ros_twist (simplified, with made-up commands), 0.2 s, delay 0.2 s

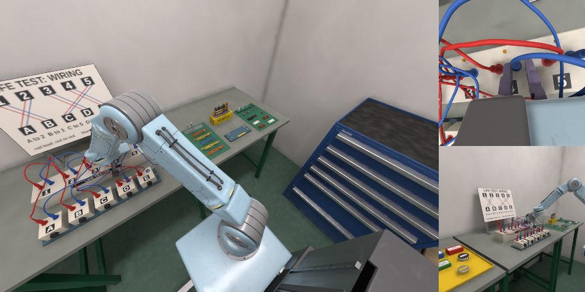R 669 277 945, 71 1 -70, -1 -100 -2, 21. Base. Camera 3 137 1497, 54 -40 -74, -60 -80 0

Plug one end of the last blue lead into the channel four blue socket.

twist: {linear: {x: -0.041, y: 0.011, z: 0.081}, angular: {x: 0.00, y: 0.00, z: 0.00}}
gripper: {position: 0.021}
cmd_vel: {linear: {x: 0.000, y: 0.000}, angular: {z: 0.00}}
